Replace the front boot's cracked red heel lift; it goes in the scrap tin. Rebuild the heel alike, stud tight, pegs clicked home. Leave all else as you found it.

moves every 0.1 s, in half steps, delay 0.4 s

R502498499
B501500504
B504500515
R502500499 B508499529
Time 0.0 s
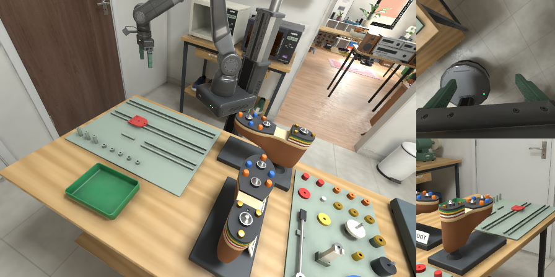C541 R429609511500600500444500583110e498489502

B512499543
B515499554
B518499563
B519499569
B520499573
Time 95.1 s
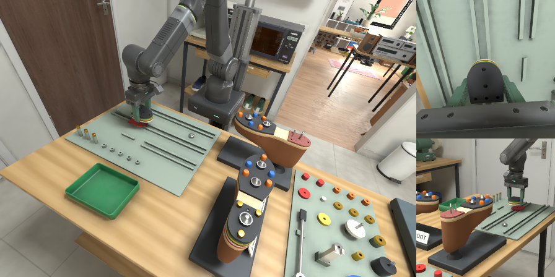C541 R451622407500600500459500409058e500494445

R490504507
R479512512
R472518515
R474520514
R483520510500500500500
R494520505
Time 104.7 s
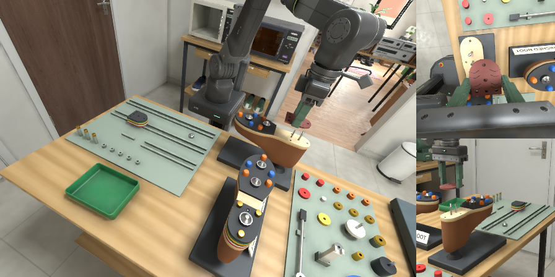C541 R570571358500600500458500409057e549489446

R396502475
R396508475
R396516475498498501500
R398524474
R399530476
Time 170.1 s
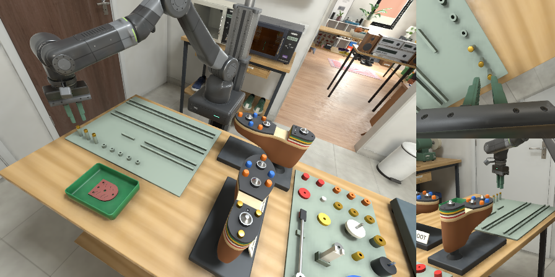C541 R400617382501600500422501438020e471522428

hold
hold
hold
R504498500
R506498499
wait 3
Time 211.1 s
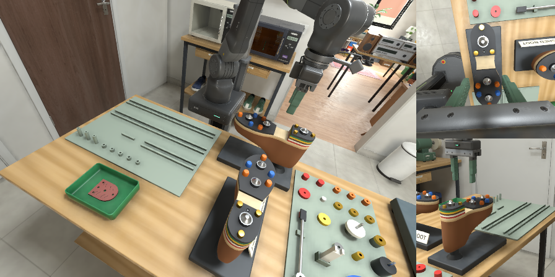C541 R573568370500600500458500409060e549485456

hold
hold
hold
hold
hold
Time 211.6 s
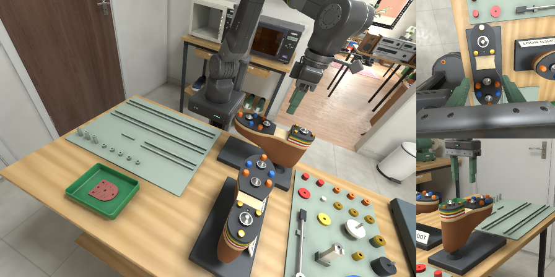C541 R573568370500600500458500409060e549485456

done
